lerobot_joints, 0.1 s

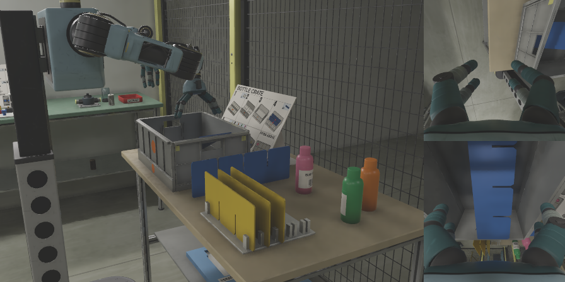R joints 71 -1 -81 69 64 -106 68, 468 11 202, -1 -26 -97, 100 -1 -1, 112, tips 18 -79 122, 19 80 123, -19 80 123, -19 -80 122. L joints 90 86 -92 99 -78 85 -78, 424 420 275, 0 -22 -97, 0 -97 22, 54, tips 19 35 131, 19 -35 131, -19 -35 131, -19 36 131. Torso joints 761. Base. Camera -138 -1371 525, 42 87 -27, 90 -44 -2
{"right_j1.pos": 70.9, "right_j2.pos": -0.5, "right_j3.pos": -81.1, "right_j4.pos": 69.4, "right_j5.pos": 63.7, "right_j6.pos": -105.5, "right_j7.pos": 68.0, "right_grip.pos": 100, "right_thumb_x.pos": 18.4, "right_thumb_y.pos": -79.3, "right_thumb_z.pos": 122.1, "right_index_x.pos": 18.6, "right_index_y.pos": 79.7, "right_index_z.pos": 122.6, "right_middle_x.pos": -18.6, "right_middle_y.pos": 80.2, "right_middle_z.pos": 122.6, "right_ring_x.pos": -18.6, "right_ring_y.pos": -80.0, "right_ring_z.pos": 122.5, "left_j1.pos": 90.1, "left_j2.pos": 85.7, "left_j3.pos": -92.2, "left_j4.pos": 98.5, "left_j5.pos": -77.7, "left_j6.pos": 85.2, "left_j7.pos": -78.1, "left_grip.pos": 49, "left_thumb_x.pos": 18.6, "left_thumb_y.pos": 35.2, "left_thumb_z.pos": 131.1, "left_index_x.pos": 18.6, "left_index_y.pos": -35.5, "left_index_z.pos": 131.3, "left_middle_x.pos": -18.6, "left_middle_y.pos": -35.1, "left_middle_z.pos": 130.9, "left_ring_x.pos": -18.6, "left_ring_y.pos": 35.5, "left_ring_z.pos": 131.1, "t1.pos": 761.4, "forward.pos": 0.0, "left.pos": 0.0, "turn_left.pos": 0.0}

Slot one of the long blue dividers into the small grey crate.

{"right_j1.pos": 67.8, "right_j2.pos": -6.5, "right_j3.pos": -88.1, "right_j4.pos": 59.8, "right_j5.pos": 59.1, "right_j6.pos": -105.4, "right_j7.pos": 67.3, "right_grip.pos": 100, "right_thumb_x.pos": 18.7, "right_thumb_y.pos": -79.5, "right_thumb_z.pos": 121.7, "right_index_x.pos": 18.6, "right_index_y.pos": 79.8, "right_index_z.pos": 123.1, "right_middle_x.pos": -18.6, "right_middle_y.pos": 79.9, "right_middle_z.pos": 123.2, "right_ring_x.pos": -18.6, "right_ring_y.pos": -79.6, "right_ring_z.pos": 122.7, "left_j1.pos": 90.1, "left_j2.pos": 85.6, "left_j3.pos": -92.3, "left_j4.pos": 98.5, "left_j5.pos": -77.7, "left_j6.pos": 85.2, "left_j7.pos": -78.1, "left_grip.pos": 49, "left_thumb_x.pos": 18.6, "left_thumb_y.pos": 34.8, "left_thumb_z.pos": 131.1, "left_index_x.pos": 18.6, "left_index_y.pos": -35.2, "left_index_z.pos": 130.9, "left_middle_x.pos": -18.6, "left_middle_y.pos": -35.4, "left_middle_z.pos": 130.9, "left_ring_x.pos": -18.6, "left_ring_y.pos": 35.9, "left_ring_z.pos": 131.1, "t1.pos": 761.4, "forward.pos": 0.0, "left.pos": 0.0, "turn_left.pos": 0.0}
